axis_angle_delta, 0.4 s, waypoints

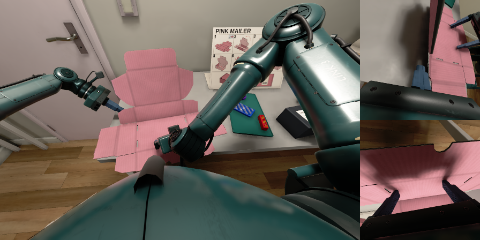R 361 -28 18, 62 14 -78, -21 98 0, 110. L 528 175 42, -17 -68 -71, -98 5 19, 0. Base. Head -10 49. Camera 104 -15 419, 64 -12 -76, -18 -98 0

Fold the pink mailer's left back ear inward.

right position: 0.2 -0.1 -0.9; rotation: -0.22 0.83 -0.51 1.0; gripper: 11.0
left position: -6.2 -1.4 0.7; rotation: -0.13 -0.87 0.48 18.0
base: 0.0 0.0 0.0
